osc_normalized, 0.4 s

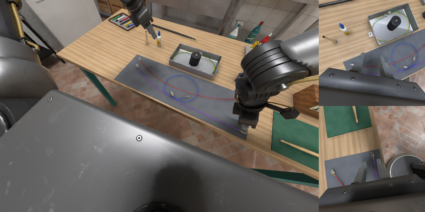R 363 -248 71, -4 -47 -88, -100 9 0, 28. L 597 263 190, 36 -30 -88, -64 -76 0, 40. Base. Camera 108 24 487, 42 17 -89, 38 -92 0

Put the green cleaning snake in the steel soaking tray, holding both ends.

[-0.024, 0.011, -0.244, 0.016, 0.010, -0.001, 0.67, 0.000, 0.000, 0.000, 0.000, 0.000, 0.000, 0.28, 0.000, 0.000, 0.000]
